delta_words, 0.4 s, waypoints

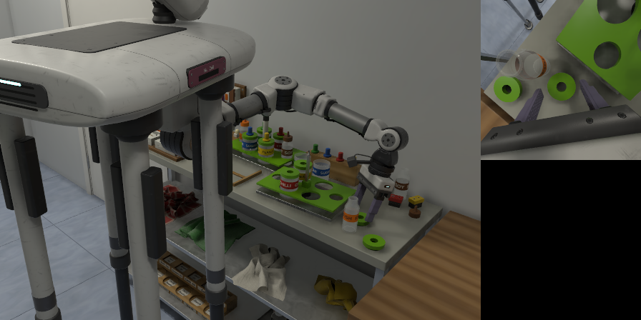R 362 671 1128, -26 96 -6, -23 0 97, 71. Base. Camera 709, 1 42 91, 100 -2 0

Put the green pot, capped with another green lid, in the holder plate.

R down 18 B500500500
